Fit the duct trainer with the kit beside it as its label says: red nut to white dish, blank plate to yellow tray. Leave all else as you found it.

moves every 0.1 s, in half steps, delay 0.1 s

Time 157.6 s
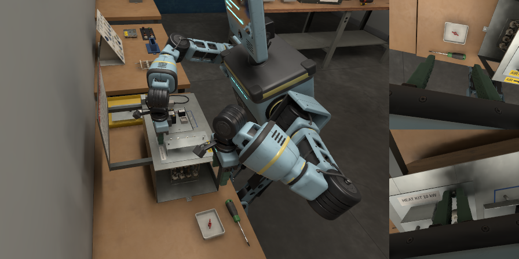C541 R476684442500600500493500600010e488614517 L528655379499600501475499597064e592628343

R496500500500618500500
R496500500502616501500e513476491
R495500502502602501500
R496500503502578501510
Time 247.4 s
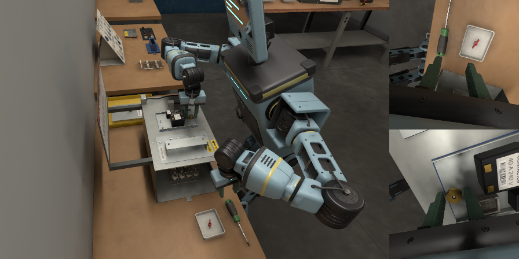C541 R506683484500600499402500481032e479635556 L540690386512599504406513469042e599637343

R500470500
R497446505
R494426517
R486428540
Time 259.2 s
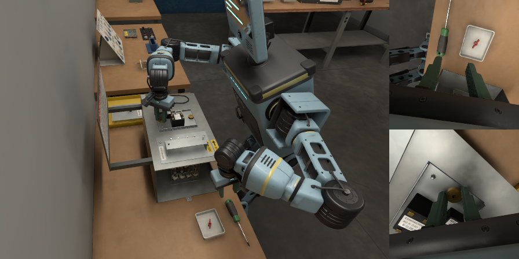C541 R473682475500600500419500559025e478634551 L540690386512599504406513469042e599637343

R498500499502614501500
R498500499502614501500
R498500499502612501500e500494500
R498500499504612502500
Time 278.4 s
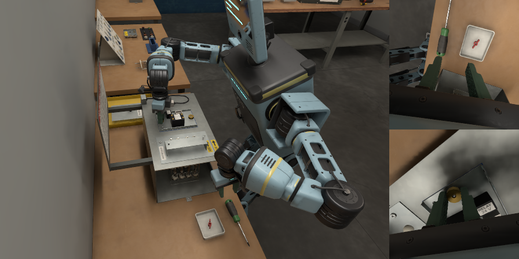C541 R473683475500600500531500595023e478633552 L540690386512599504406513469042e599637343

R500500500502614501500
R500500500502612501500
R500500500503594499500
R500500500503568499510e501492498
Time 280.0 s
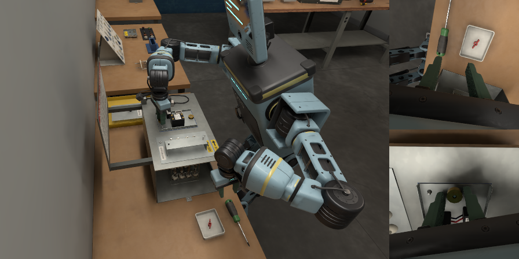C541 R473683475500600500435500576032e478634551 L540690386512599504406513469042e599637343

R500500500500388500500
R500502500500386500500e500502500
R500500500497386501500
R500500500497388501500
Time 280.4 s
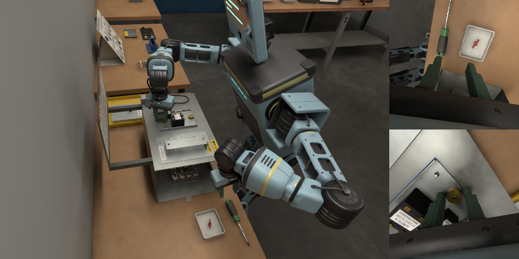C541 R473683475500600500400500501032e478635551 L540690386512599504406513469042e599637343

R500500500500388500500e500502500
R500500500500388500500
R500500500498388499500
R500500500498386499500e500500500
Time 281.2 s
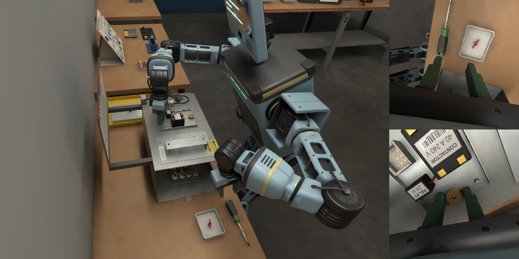C541 R473683475500600500501500400032e478636551 L540690386512599504406513469042e599637343

R500500500498386499500
R500500500500388500500
R500502500500388500500e500500500
R500500500498402499500
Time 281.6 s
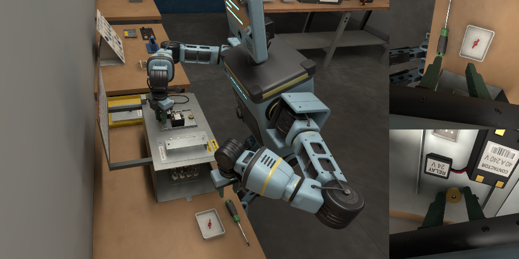C541 R473683475500600500583500444032e478637551 L540690386512599504406513469042e599637343

R500498500498424499500
R500500500500454500500
R500500500499480502500
hold
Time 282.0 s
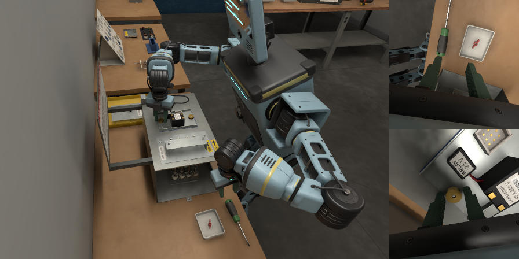C541 R473683475500600500598500479032e478637551 L540690386512599504406513469042e599637343

R500500500
R500500500500502500468
R500500500501514498500
R500500500501532498500
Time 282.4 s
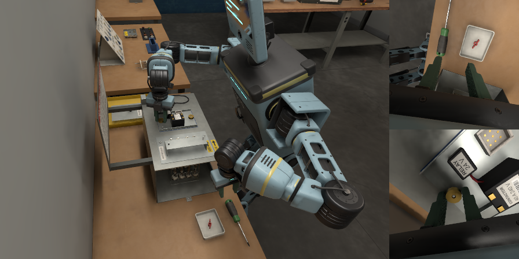C541 R473683475500600500597500475024e478637551 L540690386512599504406513469042e599637343

R501500498500560500500e500494500
R501500498500590500500
R501500498503606499500
R501500498503610499500e500496496
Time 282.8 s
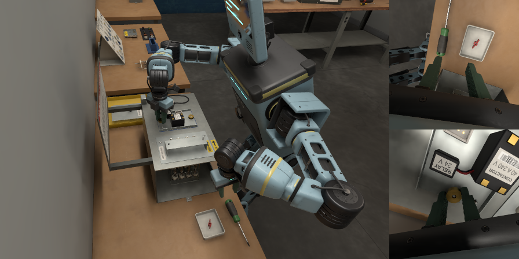C541 R473683475500600500573500431024e478637551 L540690386512599504406513469042e599637343

R501500498500610500500
R501500498502612501500
R501500498502612501500e500494500
R501500498502610501500
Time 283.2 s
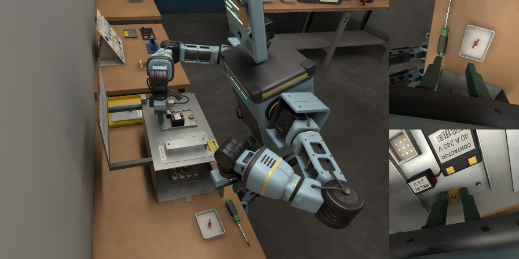C541 R473683475501600500498500400024e478637551 L540690386512599504406513469042e599637343

R501500498502610501500
R501500498502612501500
R501500498502610501500e500494500
R501500498500610500500
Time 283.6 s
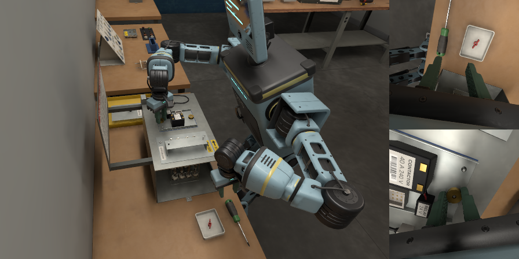C541 R473683475500600500424500435023e478636551 L540690386512599504406513469042e599637343

R500500500500610500500
R500500500503612499500e501494498
R500500500503612499500
R501500498502612501500
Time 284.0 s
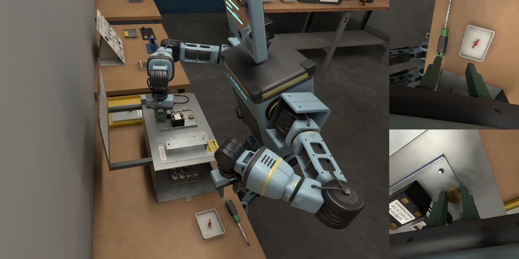C541 R473683475500600500401500511023e478635551 L540690386512599504406513469042e599637343

R500500500500594500500e500496500
R500500500500476500500
hold
hold
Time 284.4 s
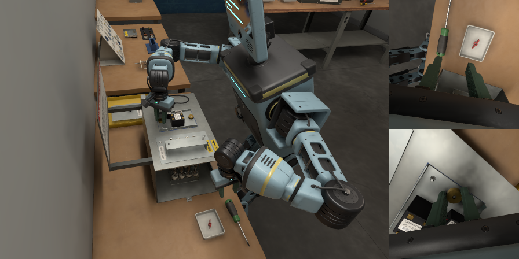C541 R473683475500600500405500532023e478635551 L540690386512599504406513469042e599637343

R500500500
hold
R500500500500500500510
R500500500500500500509
hold
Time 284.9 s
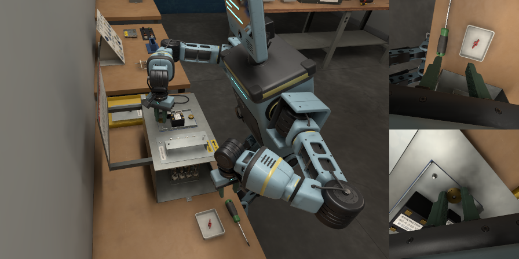C541 R473683475500600500405500531025e478635551 L540690386512599504406513469042e599637343

hold
R500494500
R500474500
R499452502498502499500
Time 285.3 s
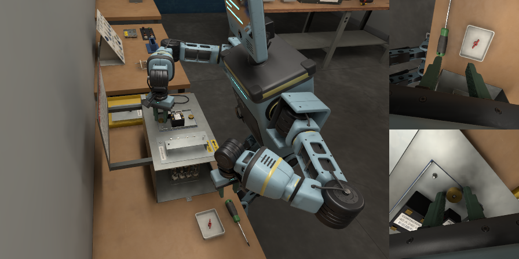C541 R473681475500600500405500531032e478634551 L540690386512599504406513469042e599637343

R495434506496508500500
R488428516492520503503
R479450532482538509500
R468478549475556515504e513494590
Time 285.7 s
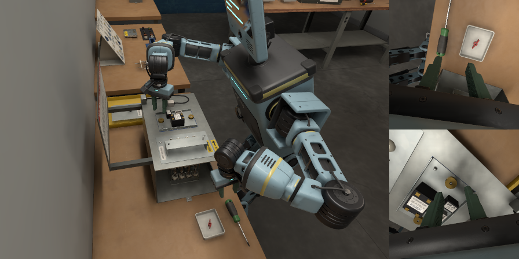C541 R471668477498600495409500541035e479629554 L540690386512599504406513469042e599637343

R460500563470568521500
R455508569472574527503
R456512570476574528500
R459512565481570531500
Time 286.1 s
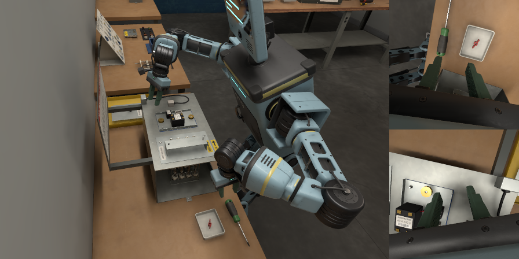C541 R461668493470593481447500585042e485631579 L540690386512599504406513469042e599637343

R467508551488554525500
R477504536494536517500
R490502517498518508500
R497502505499504502500
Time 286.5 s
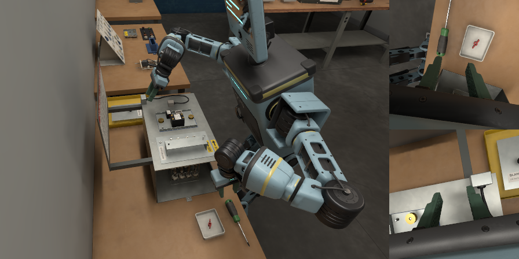C541 R456669501452587487474500597042e487632584 L540690386512599504406513469042e599637343

R500500500
hold
B499500500
B490500500
B475500500
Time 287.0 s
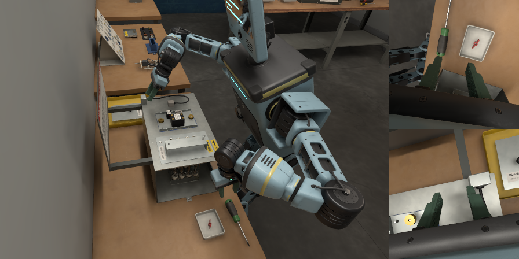C541 R456670501452587487474500597042e489632585 L540690386513599504406513469042e601637343

B460500500
B450500499
B446500499
B449500500
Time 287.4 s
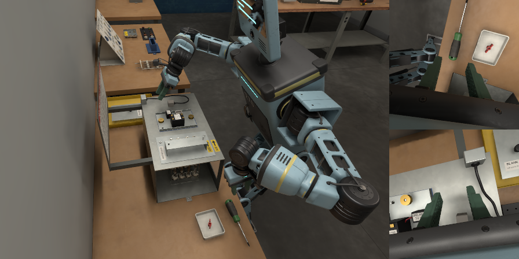C541 R474669506452587487474500597042e508632591 L558690391513599504406513469042e620637348

B458500500
B471500500
B488500500
hold
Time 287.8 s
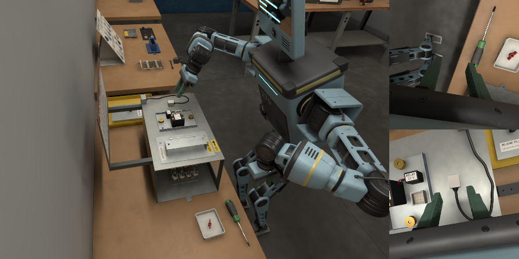C541 R491669511452587487474500597042e521632594 L575690395512599504406513469042e633637352

hold
hold
hold
hold
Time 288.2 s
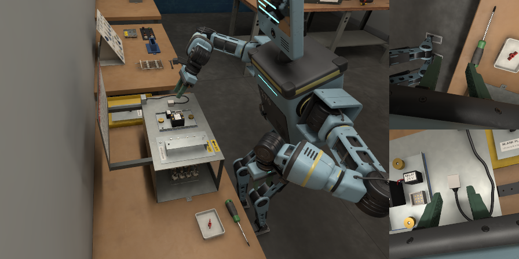C541 R488670510452587487474500597042e520632594 L573690395513599504406513469042e632637352

hold
hold
hold
hold
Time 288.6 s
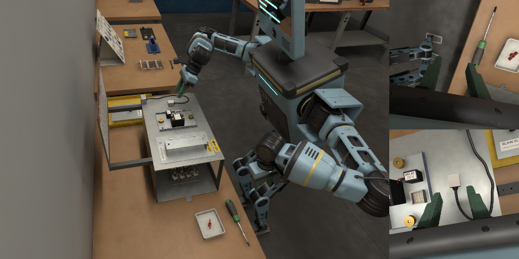C541 R489669510452587487474500597042e520632594 L573690395513599504406513469042e632637352

R495518497500504500500
R486538496500506500497
R478552494502506501500
R476554495501506503500
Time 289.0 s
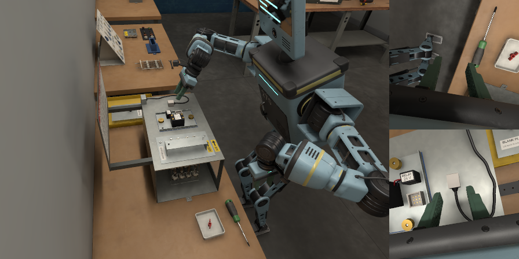C541 R487675510452587488477500597039e519636592 L573690395512599504406513469042e632637352

R480546495
R485530495
R492514498
hold
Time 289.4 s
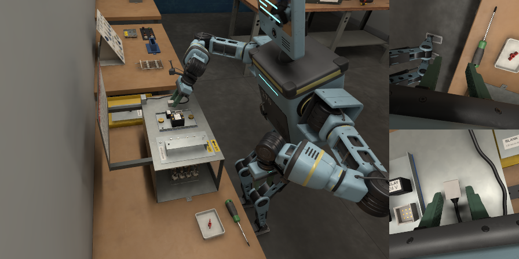C541 R483683509451587490479500598039e519640591 L573690395512599504406513469042e632637352

R500500500
hold
hold
R498500499498502499500
R496500498499504497461
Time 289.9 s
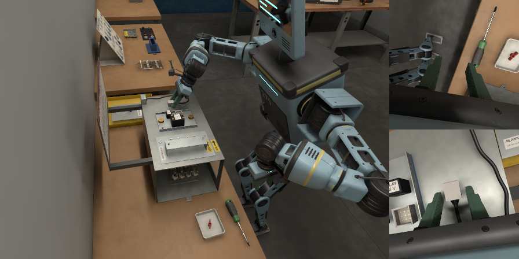C541 R483684509451586490479500598039e519640591 L573690395512599504406513469042e632637352

hold
hold
hold
hold
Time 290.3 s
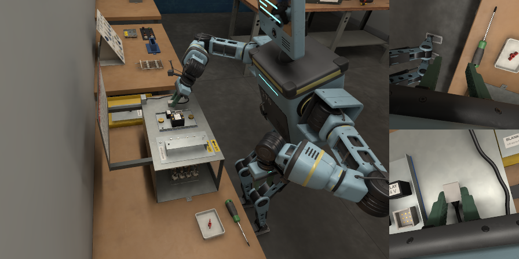C541 R482684508452587490481500598023e519640590 L573690395512599504406513469042e632637352

R502488501501502498500
R501476503501508494500
R503476504501518483500e492476479
R505480503503530470500
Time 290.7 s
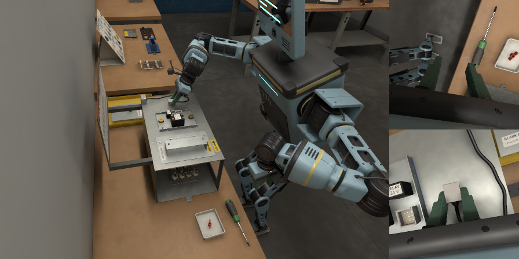C541 R483680509455589492485501599023e518637589 L573690395512599504406513469042e632637352

R508480502502538461500
R510480502501540456500
R511478501496542456500
R512480497493544457500
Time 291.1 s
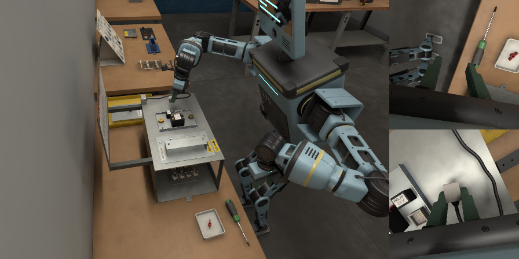C541 R485676509482598502513501599023e515635581 L573690395513599504406513469042e632636352

R514488489489542457500
R516494479484542457500
R515498472481542460500
R514500469478542461500e500518500
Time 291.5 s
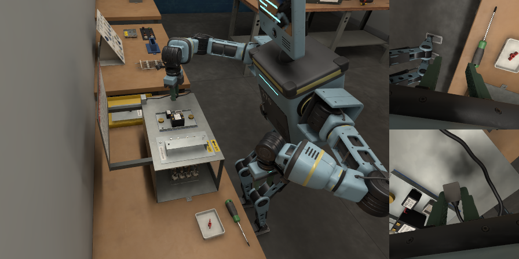C541 R487674507511599495541500591023e514637578 L573690395512599504406513469042e632636352

R514500469475542464500
R513498468474544466500
R512498466469544468500
R510498465465542471500
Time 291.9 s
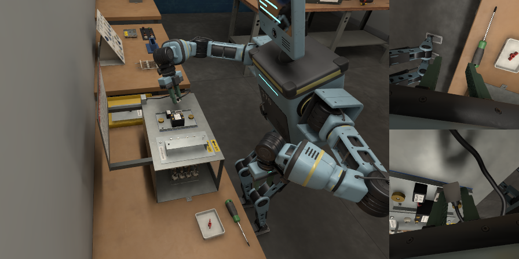C541 R490673500532590470568500573023e515642579 L573690395512599504406513469042e632637352

R507496466464542472500
R505496465463542476500
R504496467463542480500
R503494470464538483500
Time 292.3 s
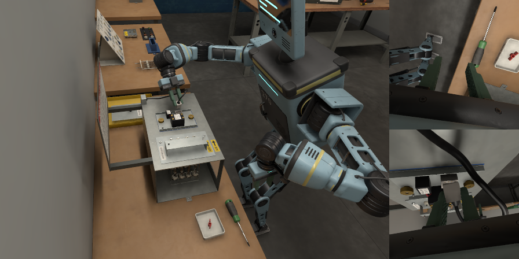C541 R492673492534570437588500548023e518651587 L573690395512599504406513469042e632637352

R501494478470530488500
R500496485479520493500
R500498491490510498500
R499500497
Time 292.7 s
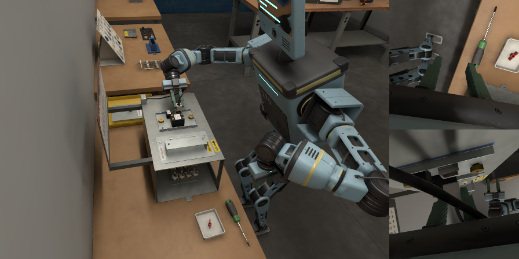C541 R492672487523550417597500526023e524659595 L573690395512599504406513469042e632637352

hold
R500502500500500500500
hold
R503508499
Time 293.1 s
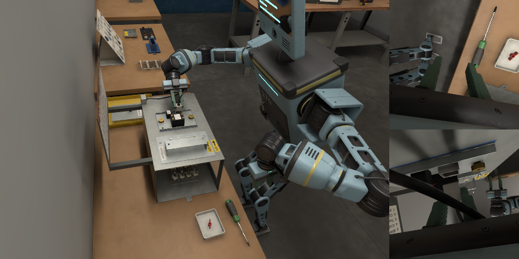C541 R492672487522550416597500525023e524659595 L573690395512599504406513469042e632637352

R503516499
R503518499
R502514501
R502514501e499498502
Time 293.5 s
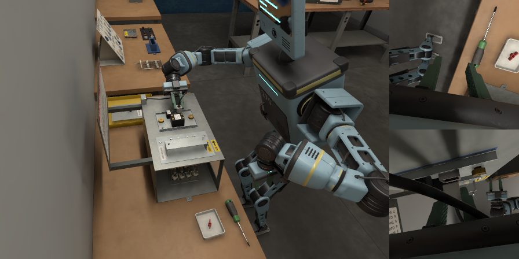C541 R493674487522550416597500525023e524661595 L573690395512599504406513469042e632637352

R500516500
R500518500
R500522500
R500526500
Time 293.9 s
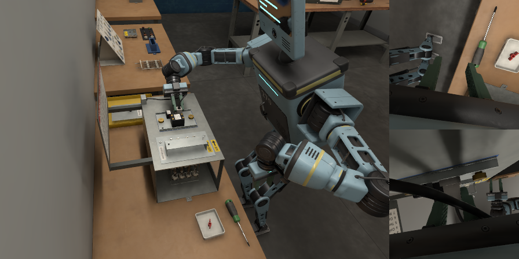C541 R493677487522549416597501525023e525661596 L573690395512599504406513469042e632637352

R500530500
R500534500
R500532500
hold
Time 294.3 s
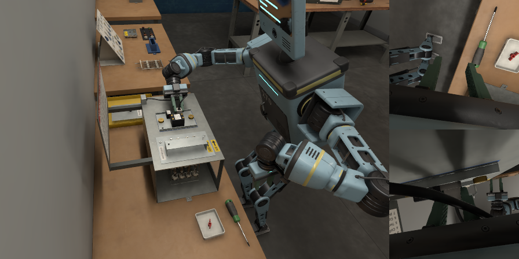C541 R493678487522548415597501525023e525662596 L574690395512599504406513469042e632637352

hold
R500524500
R500514500
R500506500
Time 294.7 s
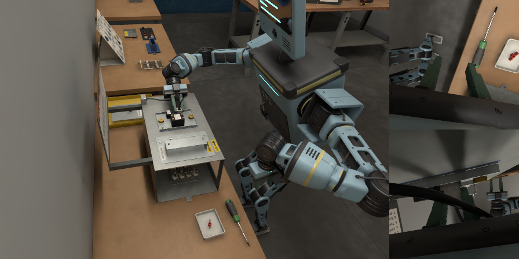C541 R493678487522548415597501525023e525662596 L574690395512599504406513469042e632637352

R500498500
R500496500
hold
hold
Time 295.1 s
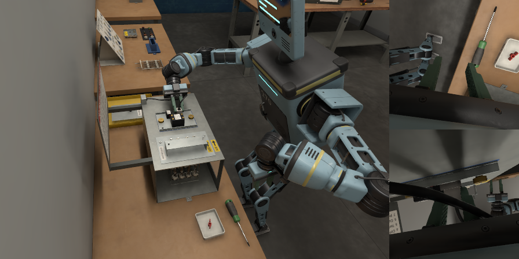C541 R493678487522550416597500525023e525662595 L573690395513599504406513469042e632637352

R500496500500500500511
hold
hold
hold
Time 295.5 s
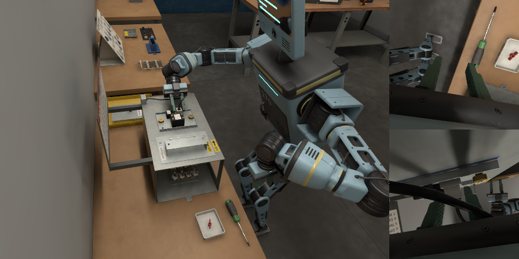C541 R493677487522550416597500525034e525661595 L573690395512599504406513469042e632637352

R497498507
R491490520
R485484528
R482482529
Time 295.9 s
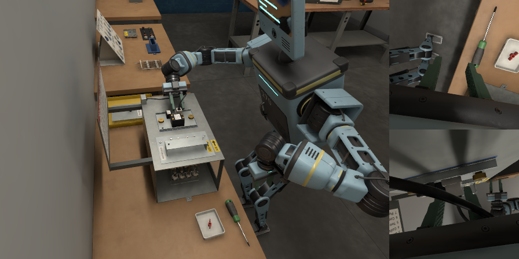C541 R491675490522550416597500525034e525660597 L573690395512599504406513469042e632637352

R474482523
R462486515
R455484512
R454474518
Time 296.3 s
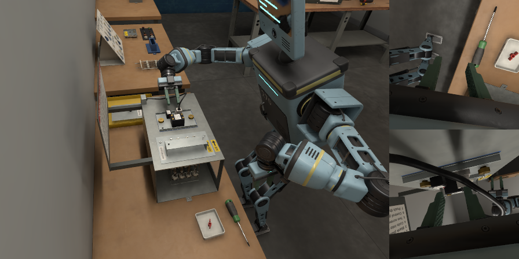C541 R483671494522550416597500526034e524658595 L573690395512599504406513469042e632637352

R455464530
R457454540
R464456540
R470462532e493472497
